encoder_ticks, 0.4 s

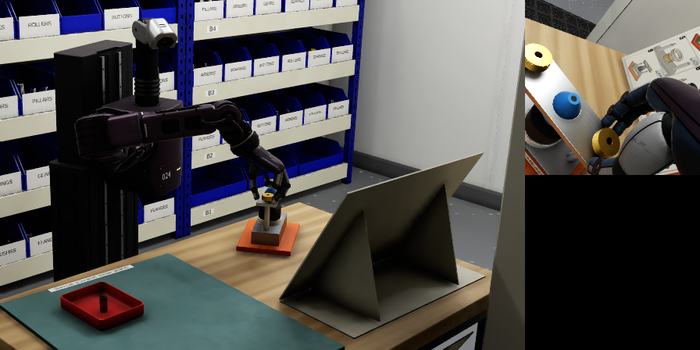R joints 137 63 -120 106 105 -61 12, 486 -229 126, 0 -1 -100, 88 48 0, 30, tips 13 17 104, 20 61 105, 5 60 105, -8 34 53, -18 33 49. Torso joints 503. Base. Camera 1176 -1876 759, -37 87 -31, 91 40 4
3610,2764,678,3259,3241,1356,2186,30,13,17,104,20,61,105,5,60,105,-8,34,53,-18,33,49,503,0,0,2048

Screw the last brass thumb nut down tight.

3454,2705,796,3014,3579,1181,1471,30,13,17,104,20,60,105,5,60,105,-8,34,55,-18,33,50,503,0,0,2048
